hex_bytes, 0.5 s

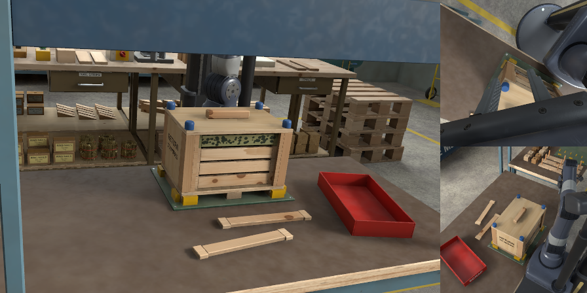R -176 260 1525, 0 100 1, 38 -1 93, 46. Base. Camera 635, 3 34 94, 99 -10 0

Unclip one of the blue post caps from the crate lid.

5F26637AB8037FD3AF95F800800800
